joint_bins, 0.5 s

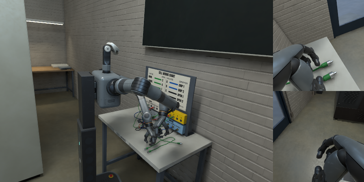R joints 91 113 -117 119 -100 95 32, 288 -491 226, 18 -48 -86, -98 -3 -19, 8, tips 17 29 107, 25 64 109, 6 44 75, -13 40 67. L joints 83 -3 -120 68 -28 6 145, 309 -289 42, -29 -9 -95, -26 96 -2, 13, tips 17 -26 108, 26 -67 109, 6 -44 75, -13 -41 66. Torso joints 746. Base. Camera -340 -1273 807, 44 85 -27, 89 -45 6

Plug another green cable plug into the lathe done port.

128 128 128 128 128 128 128 21 128 128 128 128 128 128 128 128 128 128 128 128 83 128 139 110 114 120 98 35 128 128 128 128 128 128 128 128 128 128 128 128 128 128 128 128
